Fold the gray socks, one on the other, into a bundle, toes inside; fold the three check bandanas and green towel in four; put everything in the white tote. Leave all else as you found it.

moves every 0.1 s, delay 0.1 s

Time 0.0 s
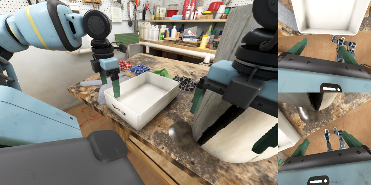C534 R544548287500600500560500420110e577505219 L470556340500600501560501420110e396511323 E553534

hold
E510500
E535500
E565501
E587501
E589501
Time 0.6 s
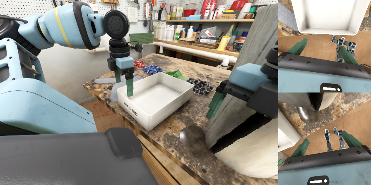C534 R555548276500600500541500409110e573505202 L495555343500600501541501409110e419511343 E566534

E569501
hold
hold
hold
hold
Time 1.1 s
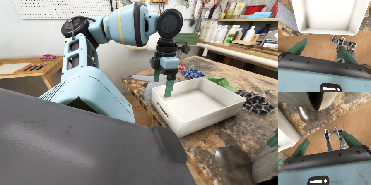C534 R565548262500600500518500402110e565505186 L523555341500600501518501402110e448510359 E579534

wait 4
B500502500
B500504501
B500507502
B500509503
B500511503
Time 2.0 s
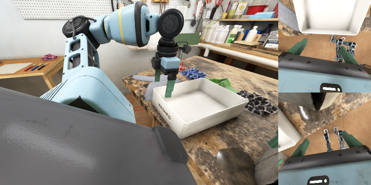C534 R565548262500600500518500402110e565505186 L523555341500600501518501402110e448511360 E580534

B500513503
B500515503
B500517504
B500519505
B500521506
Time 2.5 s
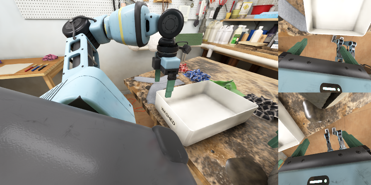C534 R565548262500600500518500402110e565505187 L523555341500600501518501402110e448510360 E580534

B500523506
B501525506
B501526507
B500528507
B500530507
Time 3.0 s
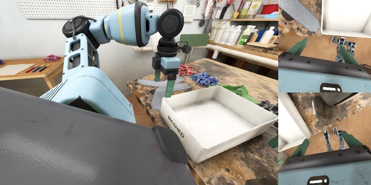C534 R565548262500600500518500402110e565505185 L523555341500600501518501402110e449510359 E580534

B500531508
B500532509
B500534509
B500535509
B500536509
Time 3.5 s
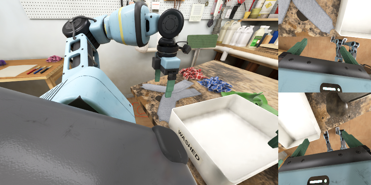C534 R565548262500600500518500402110e564505188 L523555341500600501518501402110e448511361 E580534

B500537509
B500538510
B500539510
B500540510
B500540510
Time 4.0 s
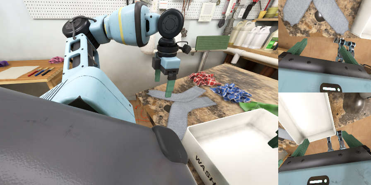C534 R565548262500600500518500402110e565505188 L523555341500600501518501402110e448510361 E580534

B500540510
B500541510
B500541510
B500541511
B500540511
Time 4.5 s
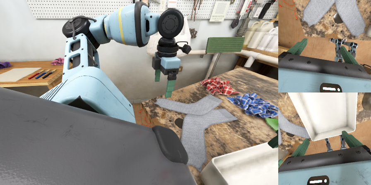C534 R565548262500600500518500402110e565505188 L523555341500600501518501402110e448510361 E580534

B500540510
B501540510
B501540510
B500540510
B500539510
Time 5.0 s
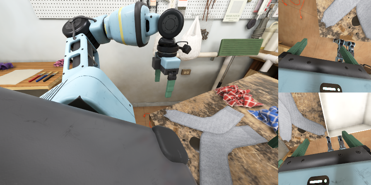C534 R565548262500600500518500402110e564505188 L523555341500600501518501402110e447510361 E580534

B500538510
B500537510
B500536509
B500534509
B500533508
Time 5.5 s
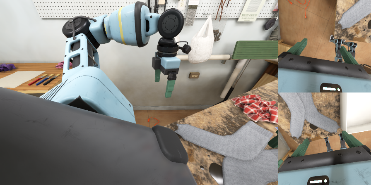C534 R565548262500600500518500402110e565505188 L523555341500600501518501402110e448511361 E580534

B500532508
B500531508
B500529508
B500528507
B500526506
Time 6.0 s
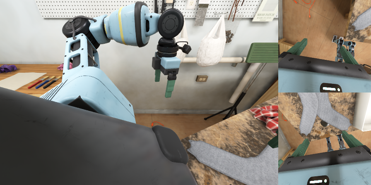C534 R565548262500600500518500402110e565505187 L523555341500600501518500402110e448510360 E580534

B500524506
B500522506
B501521505
B501519505
B500516504
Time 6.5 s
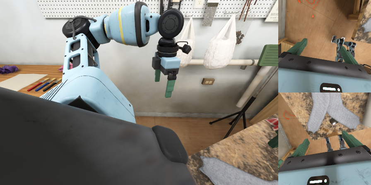C534 R565548262500600500518500402110e565505187 L523555341500600501518501402110e448511360 E580534

B500514504
B500512503
B500510503
B500508502
B500506501
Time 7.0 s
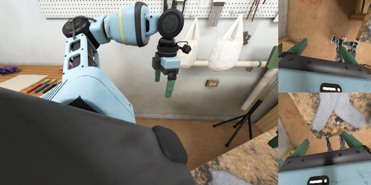C534 R565548262500600500518500402110e565505186 L523555341500600501518501402110e448510359 E580534

B500504501
hold
hold
hold
E499500
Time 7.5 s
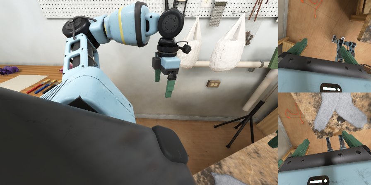C534 R565548262500600500518500402110e565505185 L523555341500600501518501402110e449511359 E580534

E486502
E461506
E429510
E398515
E372518
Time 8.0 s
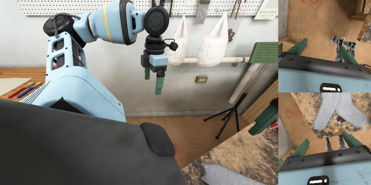C536 R558547273500600500536500407110e572504198 L502555344500600501536501407110e425510348 E569536

E354521
E345522
E346522
E357520
E377517
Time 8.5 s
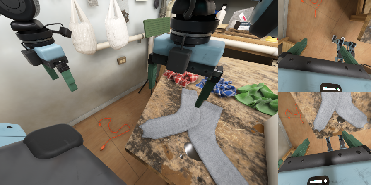C542 R509545303500600500591500459110e572502259 L419552313500600500591501459110e363508262 E524542

E406513
E440509
hold
hold
hold
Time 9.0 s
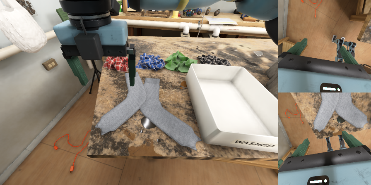C546 R479544301500600500600500499110e554501286 L393551274499600500600501499110e361506205 E500546

hold
hold
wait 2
E500511
E500535
E500559
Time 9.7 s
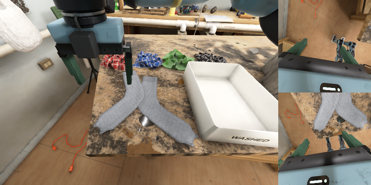C548 R478543302500600500600500500110e553500287 L393550274499600500600501500110e361505205 E500548

E500568
E500553
hold
hold
hold
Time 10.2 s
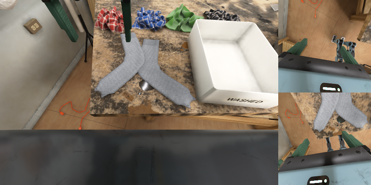C562 R478538305500600500600500500110e553496291 L393546278499600500600501500110e361501208 E500562

hold
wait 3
R500497500e500502502 L500497500
R500490499e498504505 L500490500e499493500
R500482499501500500500e497500505 L500482500e498487500
R500476500e496494503 L500476499501500500500e499483500
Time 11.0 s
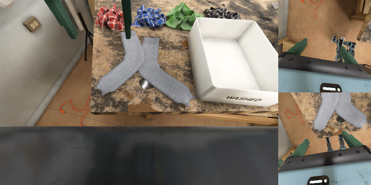C563 R478538306500600500600500500110e553498293 L393545279499600500600501500110e361500209 E500563

R500473500e495490501 L500473499e499480499
R500475499e496487500 L500475500e499479500
R500477500e497485499 L500477500e499479501
R500478501e498484498 L500479500e499480501
R500480500e498485498 L500480500e499480501
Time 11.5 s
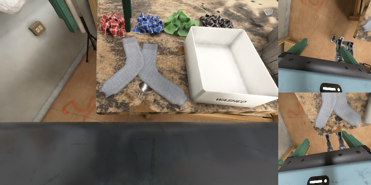C563 R478536309500600501600500500110e551503297 L393544282499600501600501500110e361502213 E500563

R500481500e498486498 L500480500e499480501
R500483500e498487498 L500482500e498481501
R500489501e499489499 L500489501499500500500e497482502
R500497501499500500500e499498501 Le498490503
R500502501 L500501501
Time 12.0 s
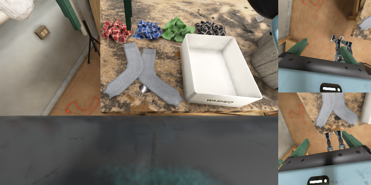C563 R478540314500600501600500500110e550510301 L393548287499600501600501500110e360505219 E500563

hold
hold
hold
B501500500
B510500500
